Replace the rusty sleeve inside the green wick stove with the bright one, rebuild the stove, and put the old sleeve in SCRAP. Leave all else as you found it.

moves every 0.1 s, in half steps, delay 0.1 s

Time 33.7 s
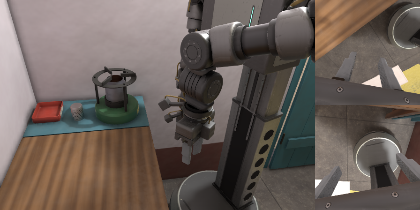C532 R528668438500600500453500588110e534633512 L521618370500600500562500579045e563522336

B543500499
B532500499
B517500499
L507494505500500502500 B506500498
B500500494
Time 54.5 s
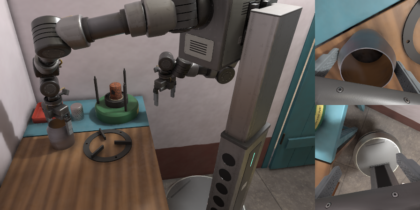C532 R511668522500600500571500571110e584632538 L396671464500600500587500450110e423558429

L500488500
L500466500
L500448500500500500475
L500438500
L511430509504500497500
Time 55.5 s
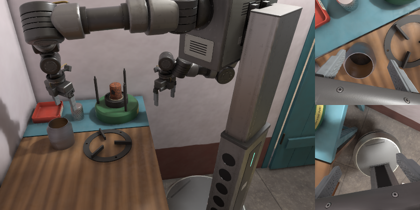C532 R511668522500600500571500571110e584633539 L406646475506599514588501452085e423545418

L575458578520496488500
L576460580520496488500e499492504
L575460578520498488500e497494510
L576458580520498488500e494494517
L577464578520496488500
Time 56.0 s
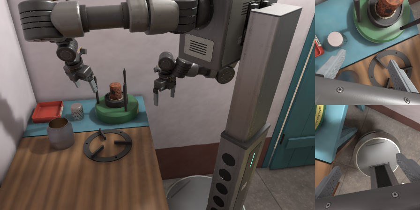C532 R511668522500600500571500571110e584633539 L425635495515594531589501455085e423543418

L578470581522496489500
L573490578526496487500
L564518569528496485500
L546540548524496487500
L525546525517498492500
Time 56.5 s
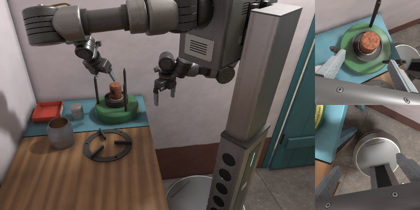C532 R511668522500600500571500571110e584633538 L443633514523584550591500458085e423548422

L507534509
L500518502504500499500
hold
hold
hold
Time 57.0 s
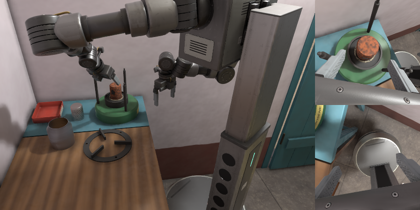C532 R511668522500600500571500571110e584633539 L445638516525580555591500459085e423554423

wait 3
L500500498
hold
L500500500
hold
hold
L505516511
L511532524e496514534
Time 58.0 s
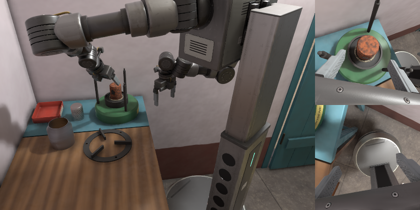C532 R511668522500600500571500571110e584633539 L445638516525580555591500459085e423554422

L514546534
L515548538
L516548534
L513540526
L511532522
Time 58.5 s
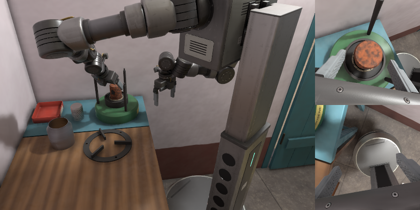C532 R511668522500600500571500571110e584633539 L448649524525580555591500459085e423561433

L510526517
L505516511
hold
L500500500
L502500500500500500460
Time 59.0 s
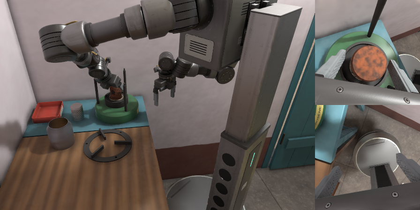C532 R511668522500600500571500571110e584633539 L449655528525580555591500459085e424565437

L502500500500500500460
L500500500500500500460
L500500500500500500460
L500500500500500500460
L500500500500500500490
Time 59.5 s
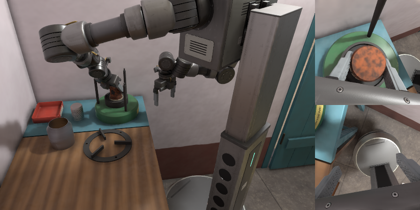C532 R511668522500600500571500571110e584633539 L450655528525580555591500459057e424565437

L500500500500500500490
L500500500500500500490
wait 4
L500484500
L500466500500498500500
L500444502500494500500
L500428500500490500500e492458483
L498410500500484500500e492448481
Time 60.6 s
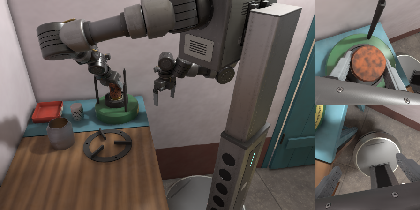C532 R511668522500600500571500571110e584633539 L449649528524580555592500460057e423562435

L498396502500478500500e493442479
L492392501500474500500
L480396499500472500500
L454410496498470500500
L430428493498466500500
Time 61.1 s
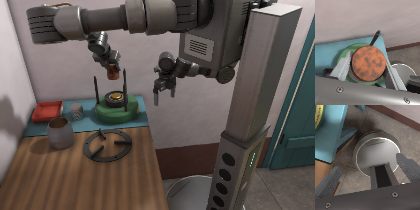C532 R511668522500600500571500571110e584632538 L447623527512580559598500479057e421548430

L407462488500466500500
L393490486500468500500
L389512484500472500500e503500476
L389524484500474500500e502504482
L391528484500474500500e502508488
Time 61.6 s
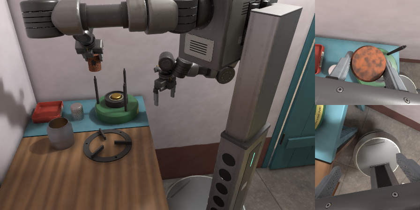C532 R511668522500600500571500571110e584633539 L424615524496580560600499507057e422543423

L391528484500474502500e501510496
L393528484500476502500
L393528484500476502500
L393528484500476500500
L395530485500474500500
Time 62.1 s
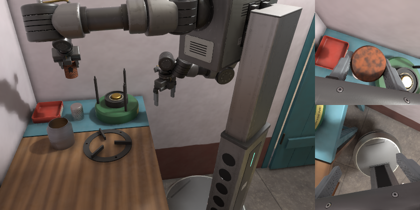C532 R511668522500600500571500571110e583633539 L396622520483580557596500529057e422546423

L397538483500474502500
L403548486502472502500e497524536
L415566487500470502500
L431580489500470502500
L453596492500470500500
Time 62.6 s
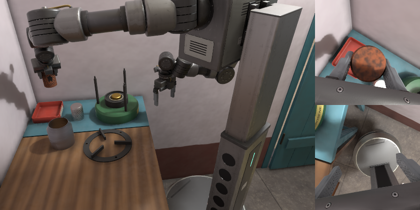C532 R511668522500600500571500571110e584633539 L370634516470580552586499551057e422552432

L469602494500472500500
L484604496500474502500
L496596498500476502500
L502576498500482500500e516548536
L504552501500488500500
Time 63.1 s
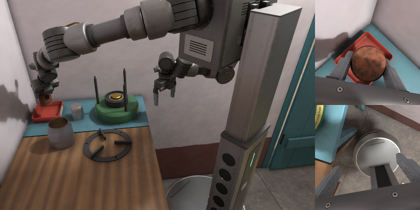C532 R511668522500600500571500571110e584633539 L362659514458580543572500570057e425569443

L502526500
hold
hold
hold
hold
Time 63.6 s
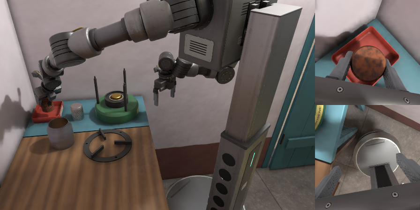C532 R511668522500600500571500571110e584633539 L362666514456580541568500574057e426573447

hold
L502498502
hold
L502498502
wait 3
L500518500
L500538500
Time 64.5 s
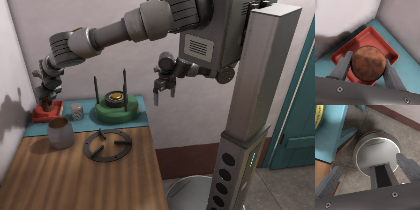C532 R511668522500600500571500571110e584633539 L362666514456580541568500574057e426573447

L500544500
L498534500
L500528498
L502522498
L502512498
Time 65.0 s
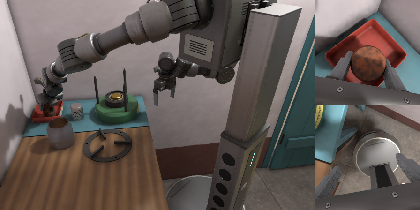C532 R511668522500600500571500571110e584633539 L362675514456580541568500573057e430581452

L500504502
hold
hold
hold
L500498498
L500498498502500500528
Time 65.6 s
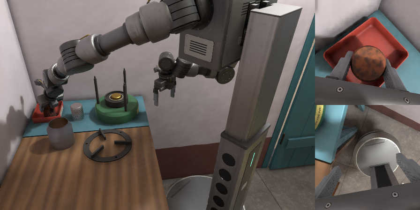C532 R511668522500600500571500571110e584633539 L362677514456580541568500573057e431582454

hold
L502500500500500500500
hold
hold
hold
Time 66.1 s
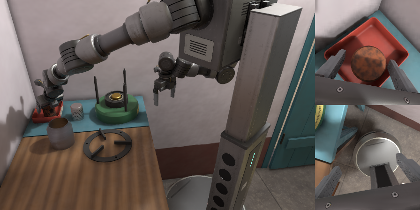C532 R511668522500600500571500571110e584633539 L362676514456580541568500574085e431582453

L502496498
L509480491
L521460480
L530442474496500498500e472440432
L540434475493502493500e473434444
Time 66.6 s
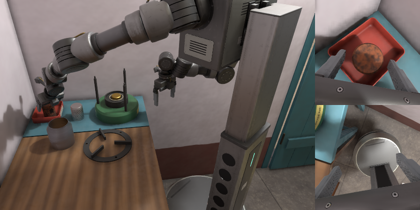C532 R511668522500600500571500571110e584633539 L365671512456580541568500574085e428578447

L552444489484504484500
L564466500477504477500
L571480509471506472500
L578488508470506470500
L580490506470506470500
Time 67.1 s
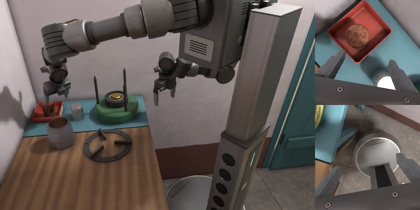C532 R511668522500600500571500571110e584633538 L380661510471592527570501571085e424565442

L578494506471504472500
L572502505471504472500
L564510504473504474500
L548516504478504479500
L530520502484504484500
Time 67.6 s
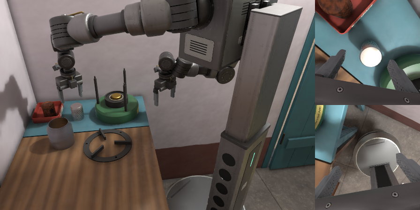C532 R511668522500600500571500571110e584632539 L398661511495600505573500568085e424562458

L514514500
hold
hold
hold
hold
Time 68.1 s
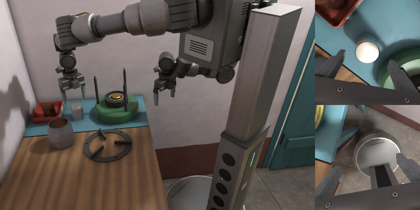C532 R511668522500600500571500571110e584632539 L400663511500600500574500567085e426564465

L500524500
L498548500
L500562500
L500556502
L500550500
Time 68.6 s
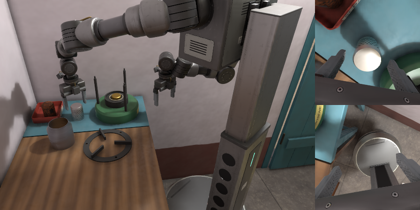C532 R511668522500600500571500571110e584633539 L400673511500600500574500567085e429569468

L500540500
L500522502
hold
L500500500
L500500500500500500460
L500500500500500500460
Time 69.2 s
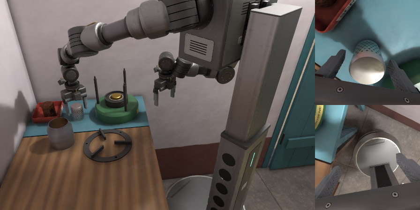C532 R511668522500600500571500571110e584632539 L400679512500600500574500567085e433575472

L502500500500500500460
L502500500500500500460
L500500500500500500460
L500500500500500500490
L500500500500500500490
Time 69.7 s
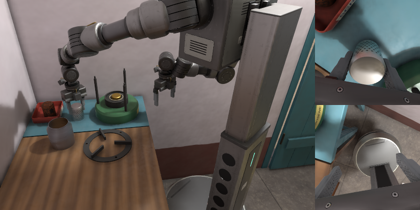C532 R511668522500600500571500571110e584633539 L400680512500600500574500567057e433575472

L500500500500500500490
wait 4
L500482500e489480493
L502462500
L502436498
L509418495500502500500
L519406492
